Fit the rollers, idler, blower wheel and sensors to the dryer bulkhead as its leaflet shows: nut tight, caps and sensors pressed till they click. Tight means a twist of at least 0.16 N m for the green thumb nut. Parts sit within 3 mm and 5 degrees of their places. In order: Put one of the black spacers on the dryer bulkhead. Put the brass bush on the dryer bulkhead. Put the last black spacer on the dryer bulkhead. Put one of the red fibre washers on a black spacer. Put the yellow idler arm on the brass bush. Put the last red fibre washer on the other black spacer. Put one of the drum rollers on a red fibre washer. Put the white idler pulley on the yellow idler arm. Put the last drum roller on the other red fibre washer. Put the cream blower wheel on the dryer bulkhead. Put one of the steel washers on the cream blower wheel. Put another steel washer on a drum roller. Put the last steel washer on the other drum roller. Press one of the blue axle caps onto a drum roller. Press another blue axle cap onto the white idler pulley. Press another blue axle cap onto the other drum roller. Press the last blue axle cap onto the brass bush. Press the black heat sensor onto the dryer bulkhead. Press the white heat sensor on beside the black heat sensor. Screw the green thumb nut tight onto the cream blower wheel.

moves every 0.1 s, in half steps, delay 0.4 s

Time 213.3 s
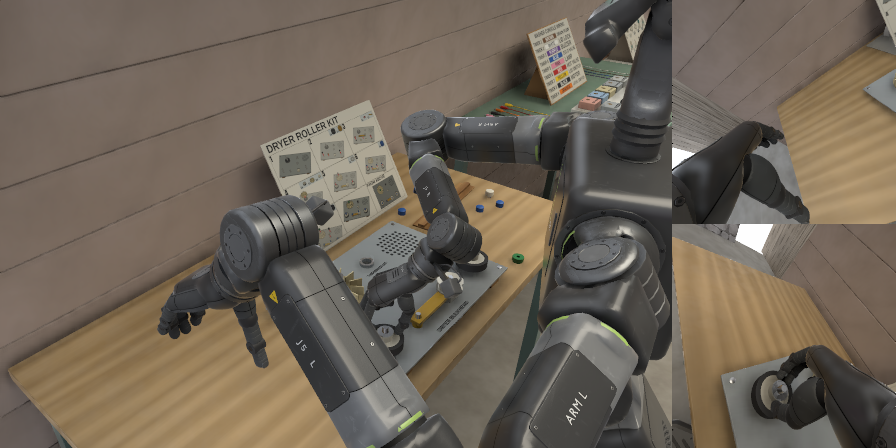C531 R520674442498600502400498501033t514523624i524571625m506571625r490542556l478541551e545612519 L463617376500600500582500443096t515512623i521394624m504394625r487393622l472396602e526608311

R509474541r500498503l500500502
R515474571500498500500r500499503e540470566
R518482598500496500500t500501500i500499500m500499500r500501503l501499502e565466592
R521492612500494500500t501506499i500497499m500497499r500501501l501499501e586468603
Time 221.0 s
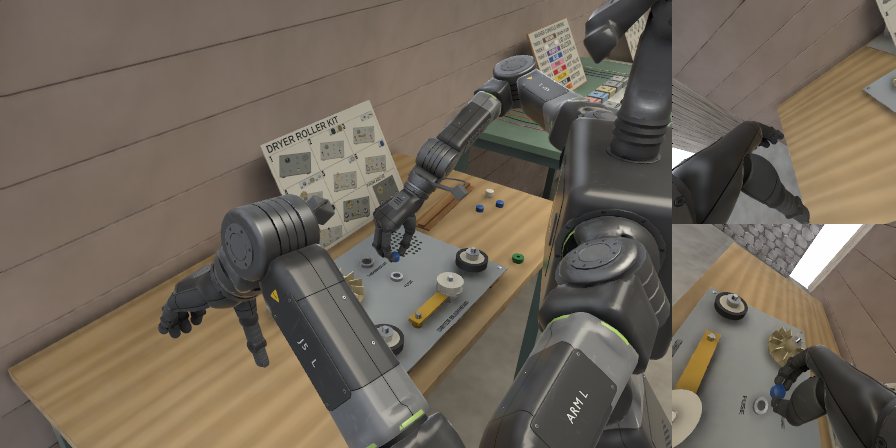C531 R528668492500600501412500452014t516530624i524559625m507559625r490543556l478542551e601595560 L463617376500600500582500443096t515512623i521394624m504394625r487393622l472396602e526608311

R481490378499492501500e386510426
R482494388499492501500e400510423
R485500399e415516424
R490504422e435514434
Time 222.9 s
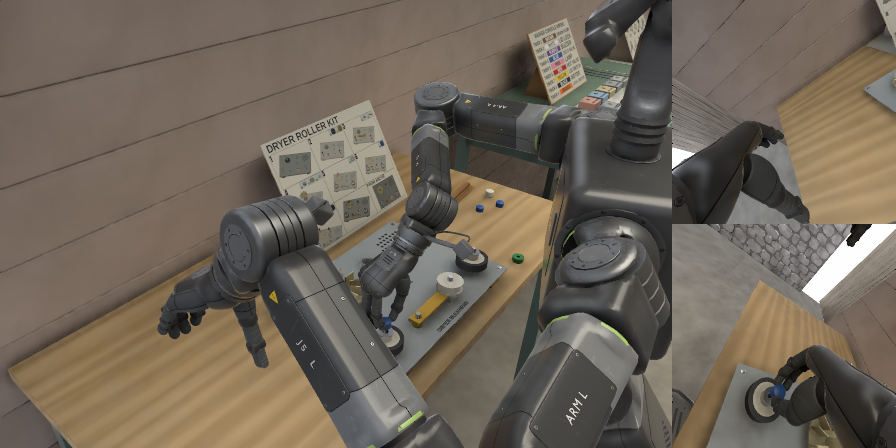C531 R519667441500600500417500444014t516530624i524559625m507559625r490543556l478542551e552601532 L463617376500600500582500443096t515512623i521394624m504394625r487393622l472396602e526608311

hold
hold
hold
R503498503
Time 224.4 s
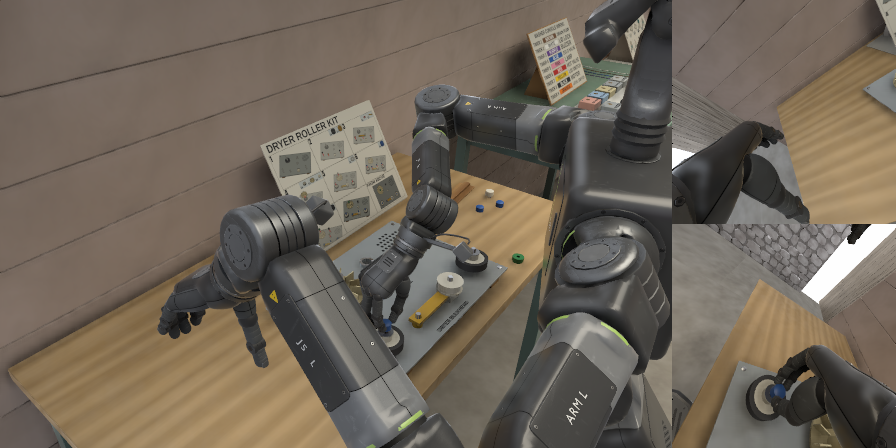C531 R519669441499600499417499444014t516530624i524559626m506559625r490543556l478542551e553603532 L463617376500600500582500443096t515512623i521394624m504394625r487393622l472396602e526608311

R501504501t502522492i498489495m499489494
R501510501t502524491i497488495m499488494
R501514501t502525491i497487495m499487494
R503516503i497488496m500488495
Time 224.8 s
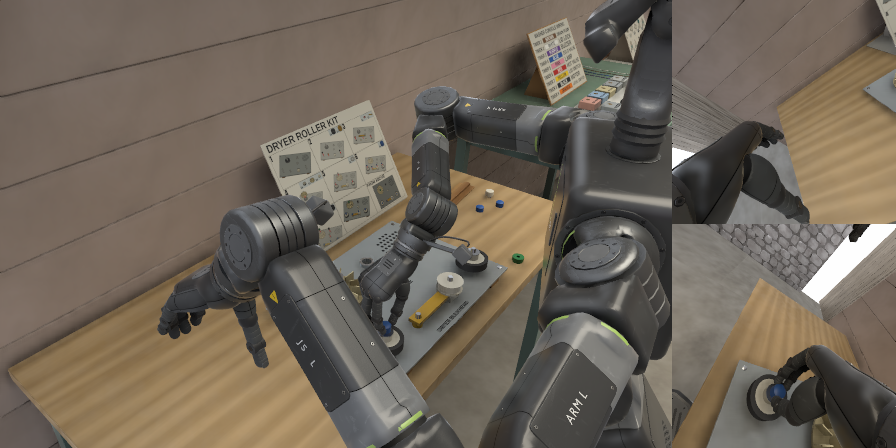C531 R519670441499600499417499444014t516530624i524559626m506559625r490543556l478542551e553604532 L463617376500600500582500443096t515512623i521394624m504394625r487393622l472396602e526608311

R503518503
R501518504
hold
hold
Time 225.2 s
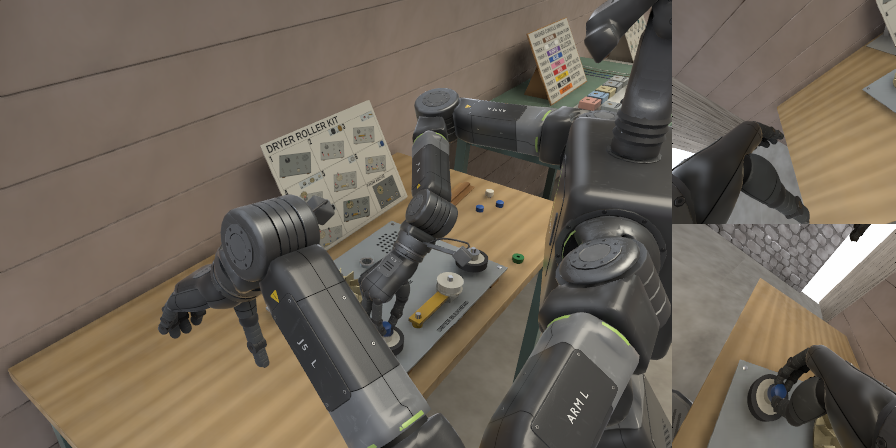C531 R519671441499600499417499444012t516530624i524558625m505557625r490543556l478542551e553605532 L463617376500600500582500443096t515512623i521394624m504394625r487393622l472396602e526608311

R501510504
R503504503t502520494i498490497m500491496
R503500503t500507499i499497499m500497499
R503498503t500499500i500500499m500501500
R503498503t500499500i500501500
Rt500499500i500502500m500501500
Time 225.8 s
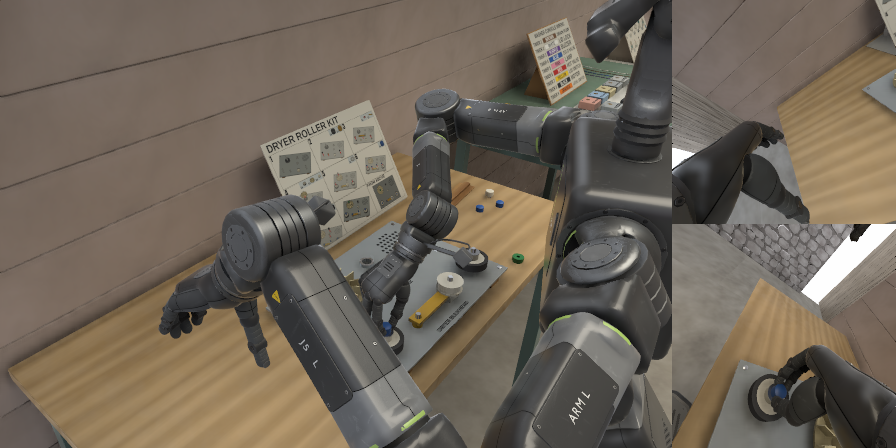C531 R519671441499600499417498444013t516530624i523558625m506557625r490543556l478542551e553605532 L463617376500600500582500443096t515512623i521394624m504394625r487393622l472396602e526608311

Rt500498500i500502500m500502500
Rt500495500i500507500m500507500r500499501l500499501
Rt500494500i500510500m500512500r500499502
R501498501t500497500i500508500m500509500r500498506l501498505
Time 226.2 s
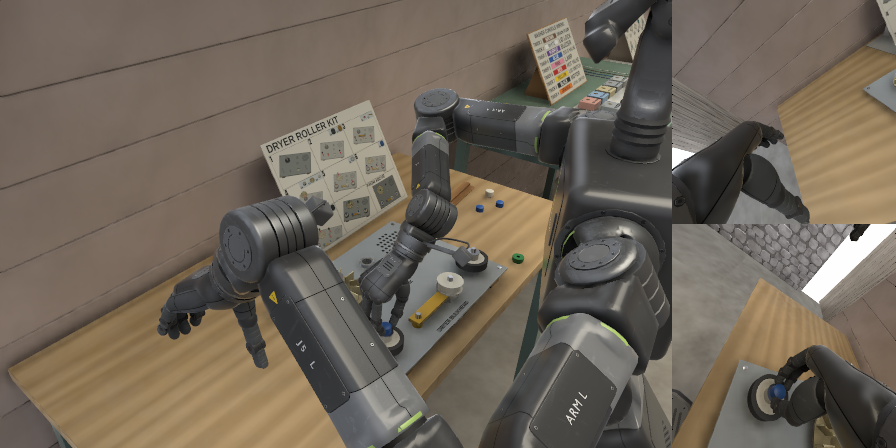C531 R519671441499600499417499444017t516528624i524560625m506559625r490543556l478542551e553605532 L463617376500600500582500443096t515512623i521394624m504394625r487393622l472396602e526608311

Rt499500500i500503500m500504500r500499504l501499504
R503488503t499500500i500501500m500501500r500497504
R503472506r500499505l501499503
R506454524500504500500e512458516
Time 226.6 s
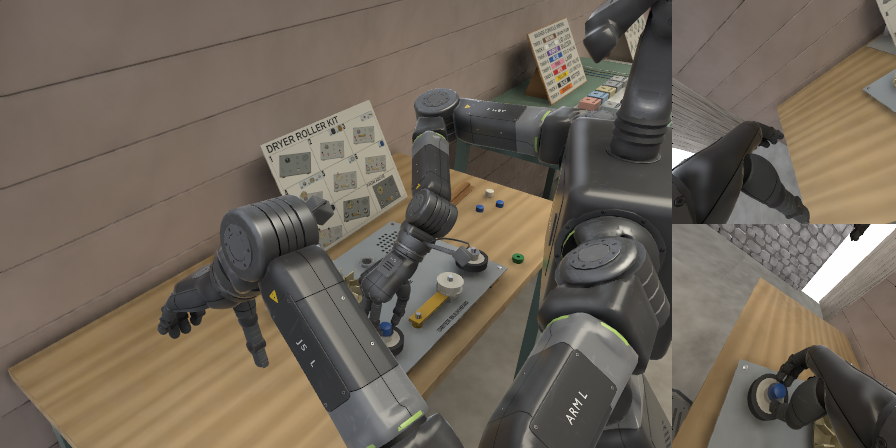C531 R519671442499600499417499444030t516523624i524569625m506568625r490542557l478541552e553605532 L463617376500600500582500443096t515512623i521394624m504394625r487393622l472396602e526608311

R513442551500510500500l501499503
R522444581500514500500l500500502
R527460604500518500500r500500501
R530478620500520500500
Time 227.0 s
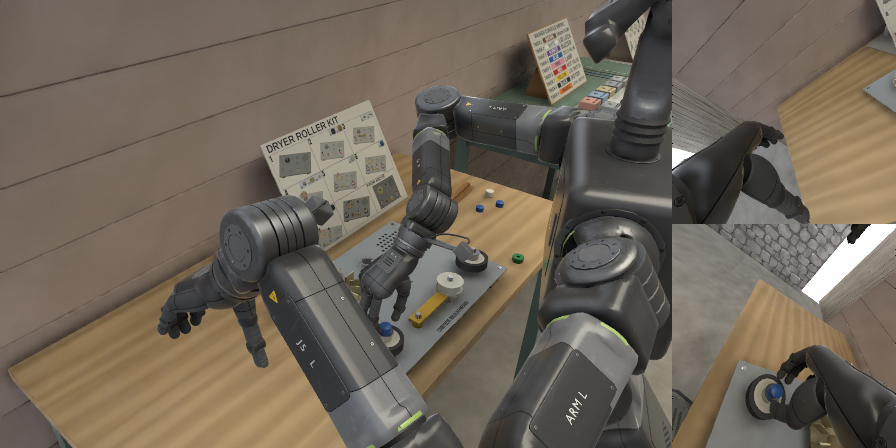C531 R520668442499600499417499444033t515523624i524571625m506571625r490539564l479539557e553603533 L463617376500600500582500443096t515512623i521394624m504394625r487393622l472396602e526608311

R530494623499520499500e615486573
R530502623500520497500
R530506623501522499500
R530508623501522499500
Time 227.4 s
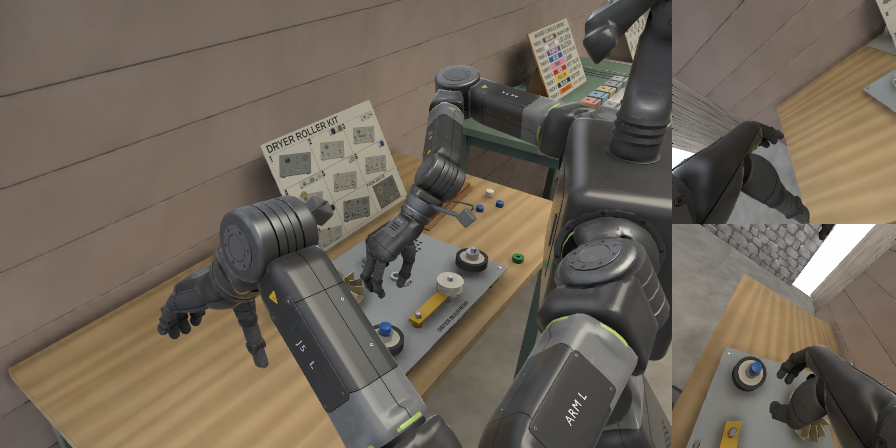C531 R523659458499600500412499453033t515523624i524571625m506571625r490540566l479539559e564595544 L463617376500600500582500443096t515512623i521394624m504394625r487393622l472396602e526608311

R530508623500520500500
R529508624500520500500
R529508624500520500500
R529508624501522499500
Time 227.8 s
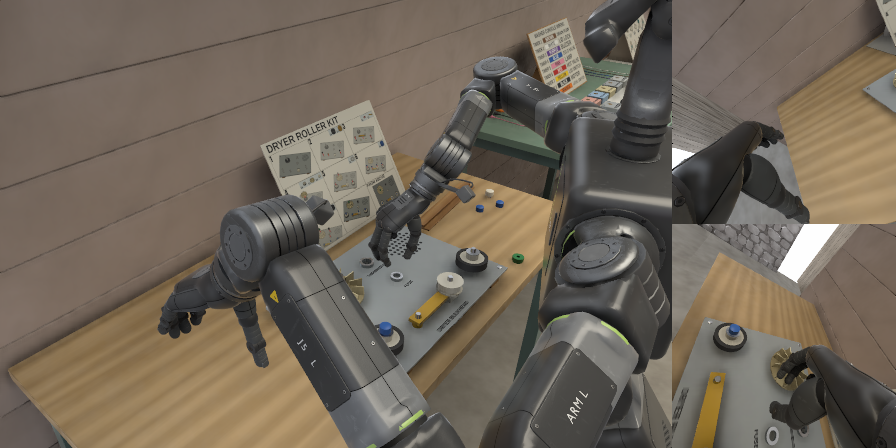C531 R529660482499600499406499466033t515523624i524571625m506571625r490540566l479539559e588594557 L463617376500600500582500443096t515512623i521394624m504394625r487393622l472396602e526608311

R529508624501522499500
R528508622500522500500
R528508622500520500500
R528508622500520500500
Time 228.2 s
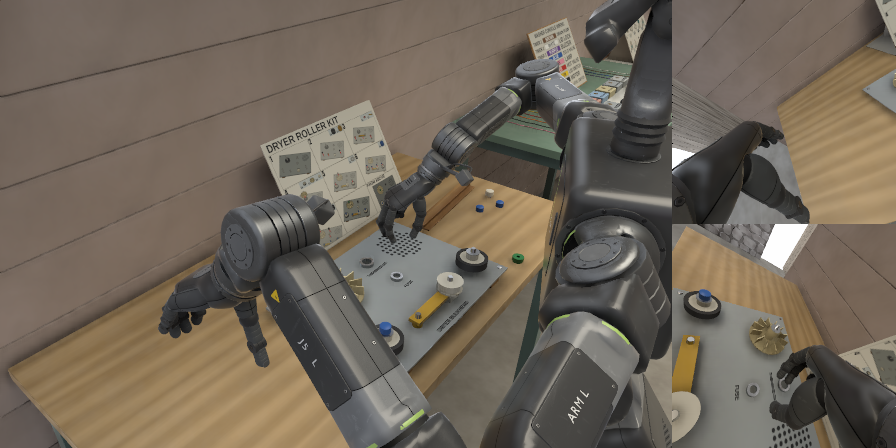C531 R533661503499600499403499477033t515523624i524571625m506571625r490540566l479539559e614597562 L463617376500600500582500443096t515512623i521394624m504394625r487393622l472396602e526608311

R528510622501520499500
R529510621501522499500
R529508621501522499500
R528508622500522500500
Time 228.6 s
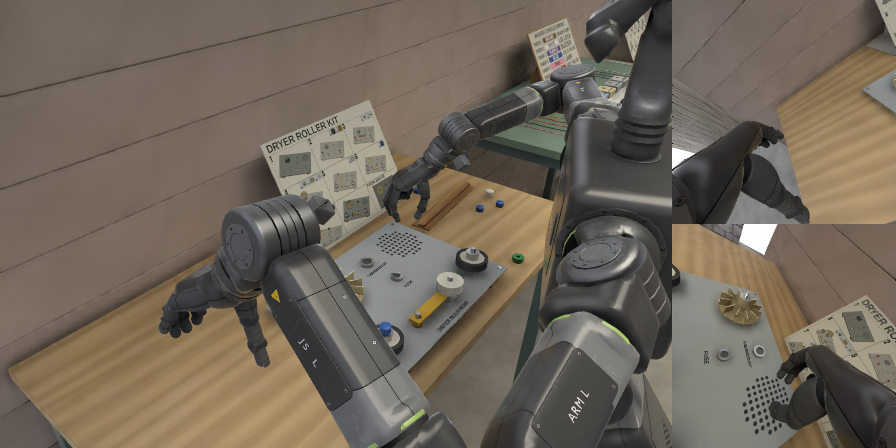C531 R539663530499600499400499493033t515523624i524571625m506571625r490540566l479539559e634599560 L463617376500600500582500443096t515512623i521394624m504394625r487393622l472396602e526608311

R528508622500520500500e520506489
R528508622500520500500e513506493
R528508622501520499500e504506496
R528508622503522500500e496500498
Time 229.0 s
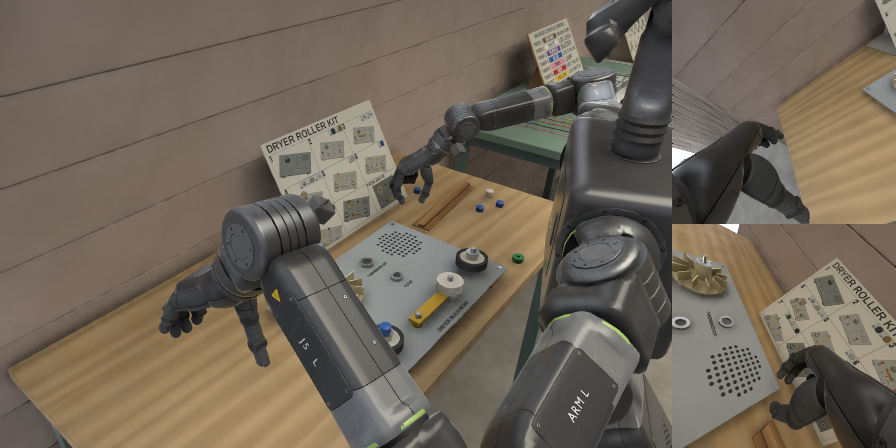C531 R545665553500600500400500507033t515523624i524571625m506571625r490540566l479539559e644600556 L463617376500600500582500443096t515512623i521394624m504394625r487393622l472396602e526608311

R526512621501522499500e487498504
R525516620500520500500e480498508
R526526618500520500500
R525538605503520500500
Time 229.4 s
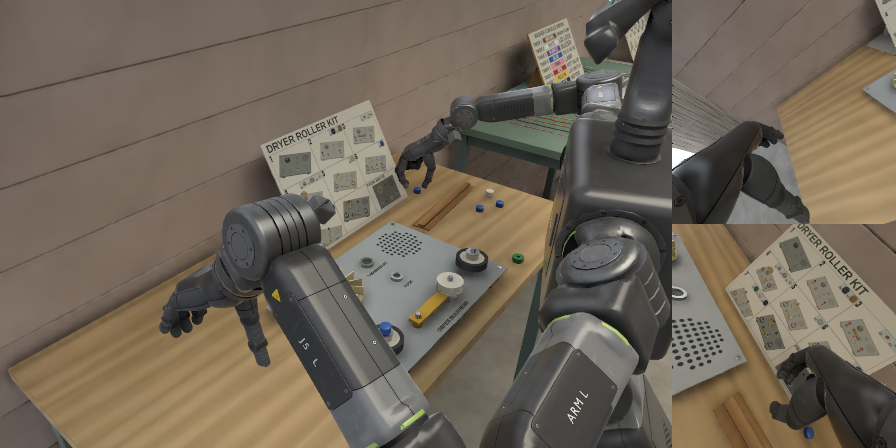C531 R550667577500600499402500521033t515523624i524571625m506571625r490540566l479539559e647601555 L463617376500600500582500443096t515512623i521394624m504394625r487393622l472396602e526609311

R520548588503516500500
R512550560501510499500
R508544531
R502530511
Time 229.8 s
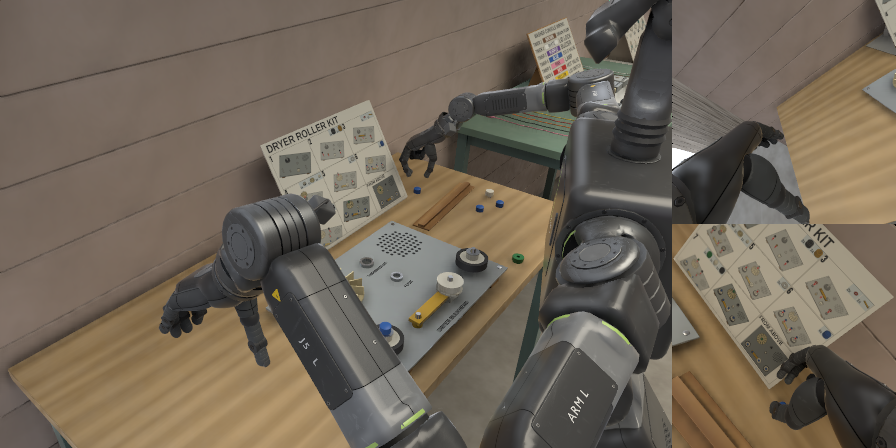C531 R555671600500600499406500534033t515523624i524571625m506571625r490540566l479539559e644600557 L463617376500600500582500443096t515512623i521394624m504394625r487393622l472396602e526608311

hold
hold
hold
R499498499
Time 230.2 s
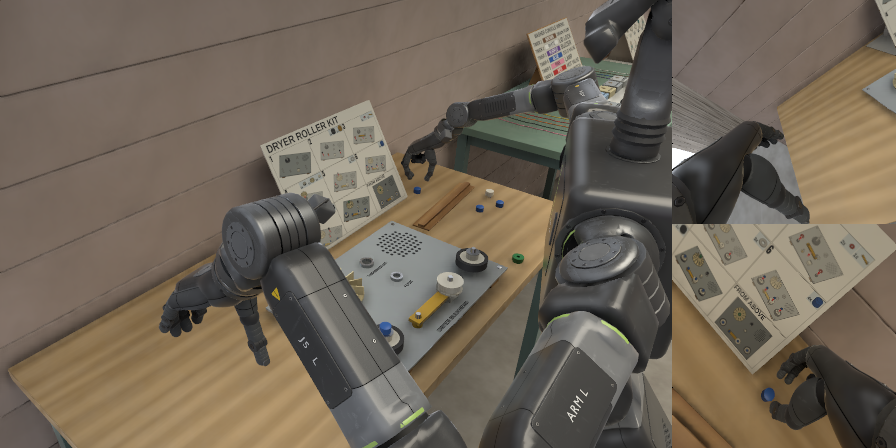C531 R557680611500600499408501539033t515523624i524571625m506571625r490540566l479539559e636600559 L463617376500600500582500443096t515512623i521394624m504394625r487393622l472396602e526608311

hold
R499504499
R500512497
R499520496501500501500
R497528497
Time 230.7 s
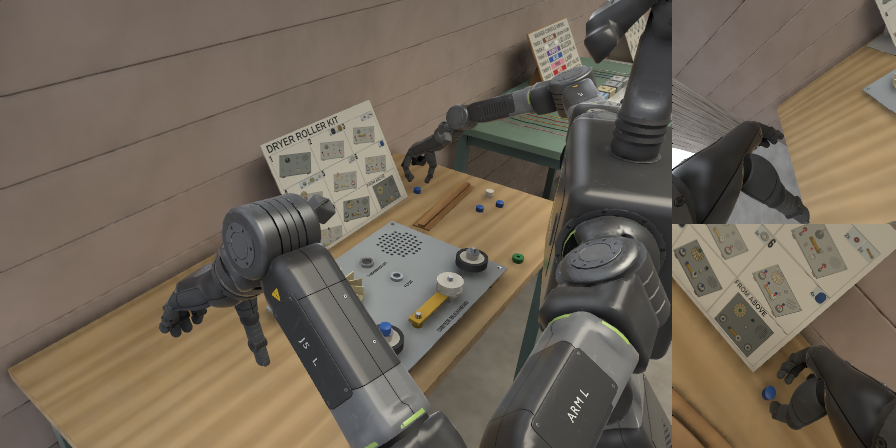C531 R558681611500600500408501540033t515523624i524571625m506571625r490540566l479539559e635601559 L463617376500600500582500443096t515512623i521394624m504394625r487393622l472396602e526608311

R499530499t500505500i500495500m500495500
R499526499
R499516499t500505500i500495500m501495500
Rt500505500i500494500m501495500
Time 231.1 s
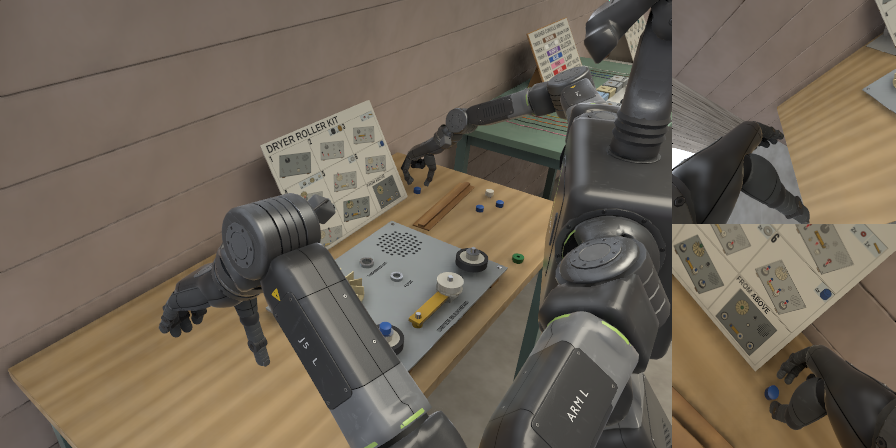C531 R557684611500600500408500539033t515523624i524571625m506571625r490540566l479539559e634601560 L463617376500600500582500443096t515512623i521394624m504394625r487393622l472396602e526608311

Rt500504500i500495500m500495500
Rt500504500i500494500m500495500
Rt500499500i500494500m500497500
Rt500502499i500498499m500499499
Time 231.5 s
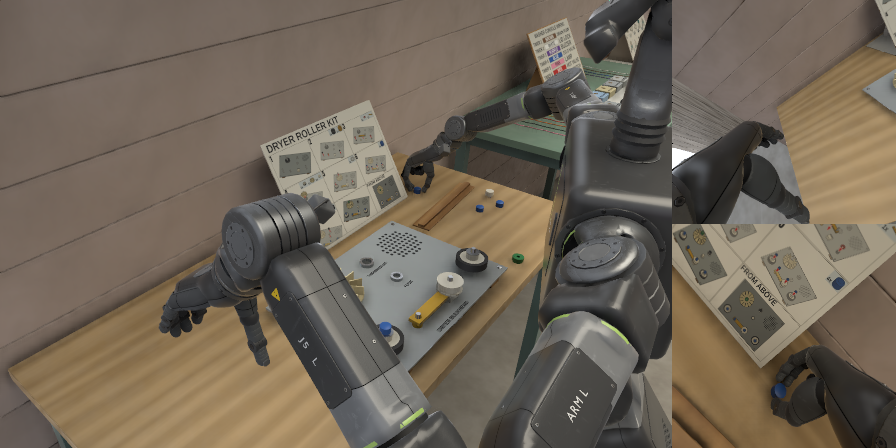C531 R557689611500600500408500539022t515528624i524565626m506565625r490540566l479539559e632602560 L463617376500600500582500443096t515512623i521394624m504394625r487393622l472396602e526608311

Rt501510497i499497498m500497498r500501499l500500499
Rt502517495i499496498m499495497r500500497l501500497
Rt502517495i499494498m499494497
Ri499493498m499493498r500500497l501501497
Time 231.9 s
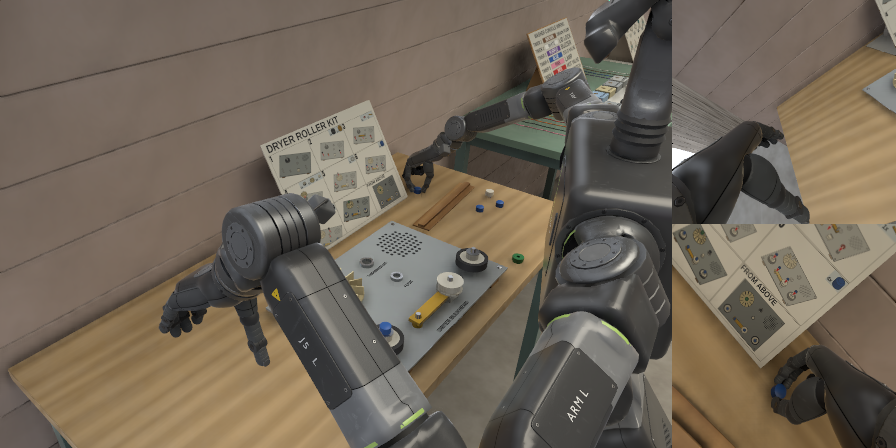C531 R557689611500600500408500540017t515529625i524560626m507562626r490540566l479539559e632602560 L463617376500600500582500443096t515512623i521394624m504394625r487393622l472396602e526608311

Rt501514496i498492497m500493497r500500497l501501497
R499498499
R497498497r500500497l500500498
Rt501515495l500500498
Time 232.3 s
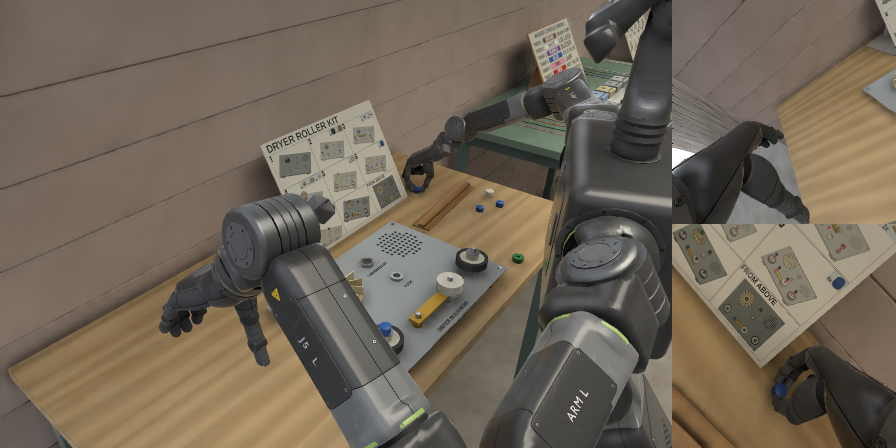C531 R557689611500600500408500540014t515532624i524561625m506561625r490540563l479539557e632602560 L463617376500600500582500443096t515512623i521394624m504394625r487393622l472396602e526608311

Rt501516495r500501497l500500498
Ri499492497m500493497l500501498
Rr500501498
R500496497
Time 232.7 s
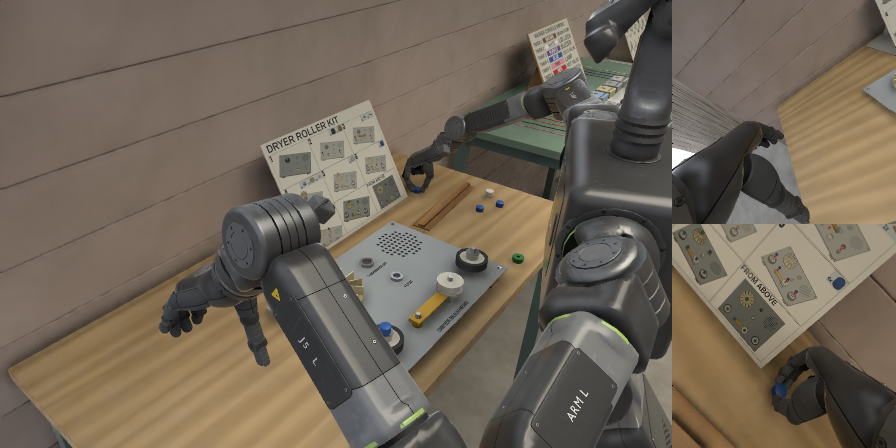C531 R557689611500600500408500540014t515531624i523560625m506561625r490540561l479540554e632602560 L463617376500600500582500443096t515512623i521394624m504394625r487393622l472396602e526608311

R500482497
R500464497r500501499l500501499
R499434499500492500500
R499412493500484500500
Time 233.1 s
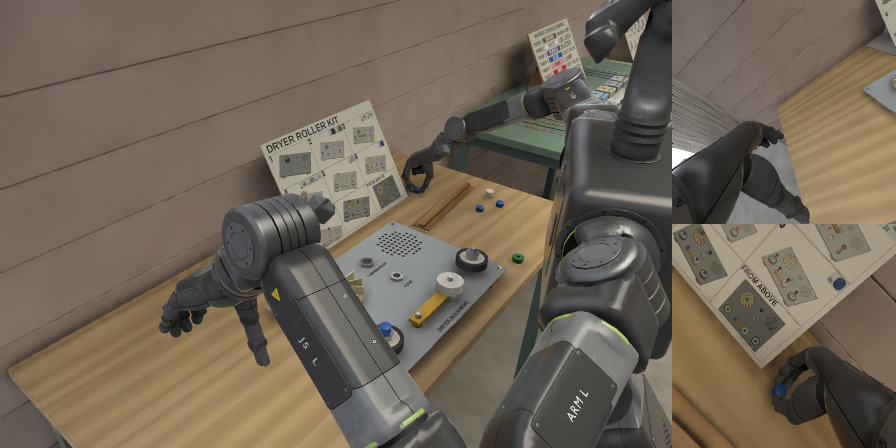C531 R557689610500600500408500540014t515532624i524560625m506561625r490541557l479541552e631602560 L463617376500600500582500443096t515512623i521394624m504394625r487393622l472396602e526608311

R495404472500476500500i498492498r499501499
R489412444500470500500
R483434415500468500500
R479456396500466500500
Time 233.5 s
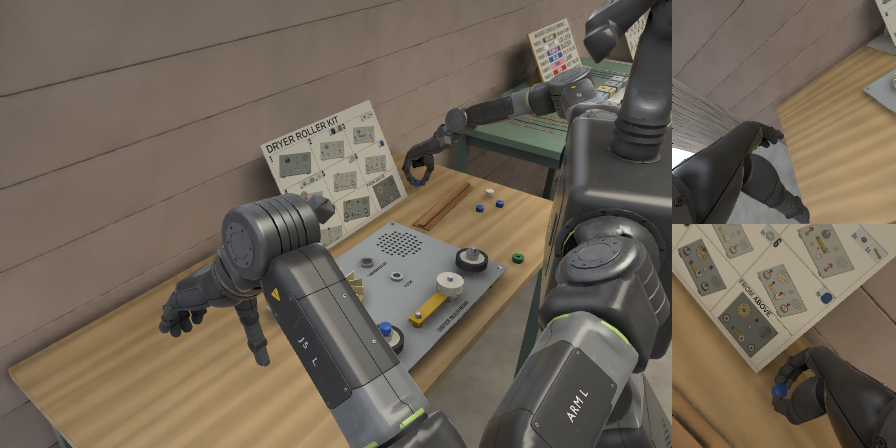C531 R557683610500600500408500538014t515532624i524560625m506561625r490542557l478541551e635601559 L463617376500600500582500443096t515512623i521394624m504394625r487393622l472396602e526608311

R477476385499466499500
R475488383499466499500
R475498383497468500500
R474500382499468501500
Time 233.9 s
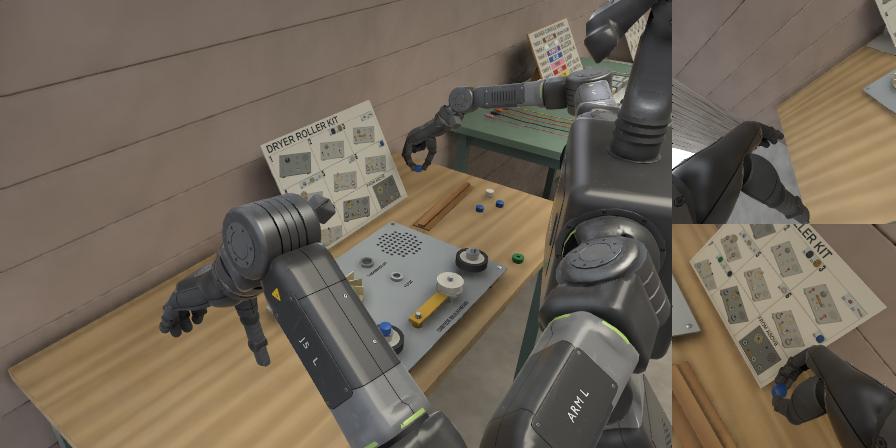C531 R555666599499600501402499518014t515532624i523560625m506561625r490542556l478542551e642600557 L463617376500600500582500443096t515512623i521394624m504394625r487393622l472396602e526608311

R475502383499468501500
R475502383500468500500
R479502396499474499500
R481502413499480499500
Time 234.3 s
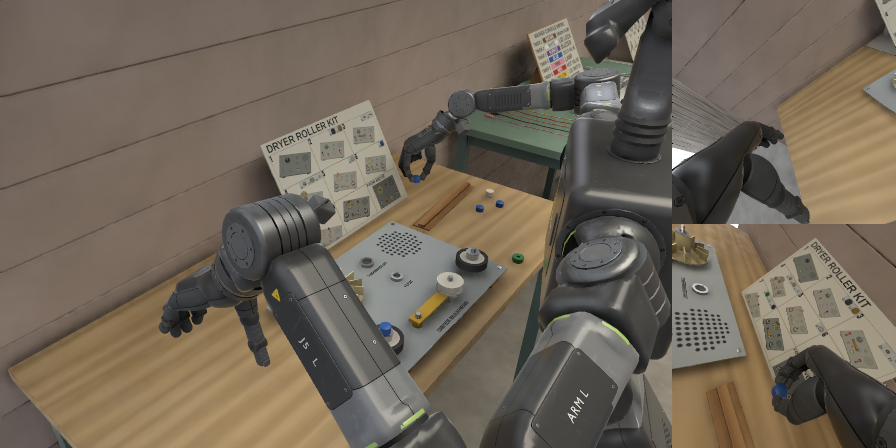C531 R551664579500600501400500499014t515532624i523560625m506561625r490542556l478542551e646600556 L463617376500600500582500443096t515512623i521394624m504394625r487393622l472396602e526608311

R486502436
R491500456
R495500477
R497498491499500501500
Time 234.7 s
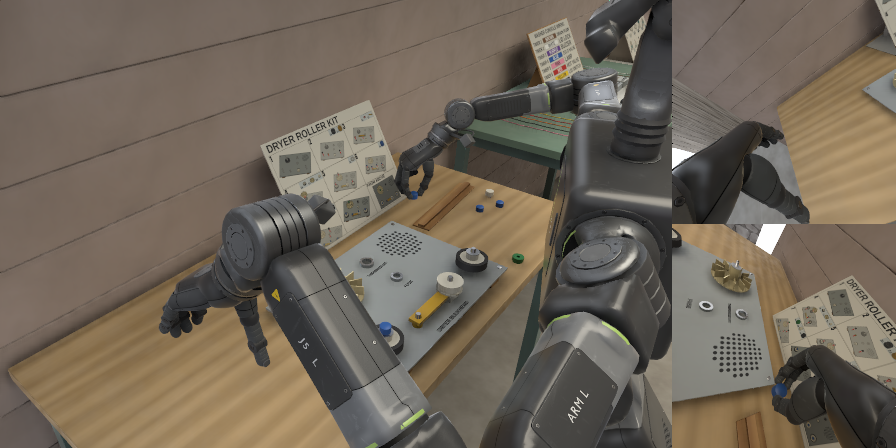C531 R546664555500600501403500477014t515532624i523560625m506561625r490542556l478542551e645599556 L463617376500600500582500443096t515512623i521394624m504394625r487393622l472396602e526608311

hold
hold
hold
hold
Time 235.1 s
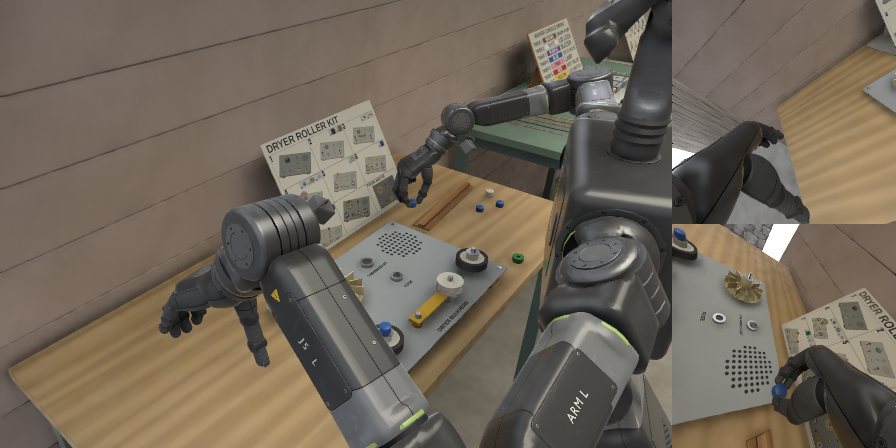C531 R544665547500600500403500474014t515532624i523560625m506561625r490542556l478542551e643599557 L463617376500600500582500443096t515512623i521394624m504394625r487393622l472396602e526608311

hold
R499500501
hold
R500500500
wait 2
B499502496
